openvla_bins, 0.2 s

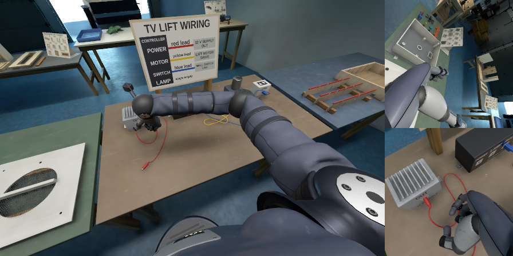R -229 0 599, -63 56 54, 47 -28 84, 13, tips 17 27 106, 18 66 107, 7 44 74, -10 40 66, -21 39 60. L -585 -37 143, -46 -60 66, 80 -61 0, 96, tips 15 12 123, 21 -106 124, 4 -106 125, -13 -107 122, -28 -104 102. Base. Head -22 49. Camera 564, 0 -65 -76

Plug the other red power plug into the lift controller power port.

131 133 124 138 112 106 32 128 128 128 128 128 128 128 128 128 128 128 128 128 128 128 128 128 128 128 128 128 255 128 128 128 128 128 128 128 128 128 128 128 128 128 128 128 128 128 128 128 128
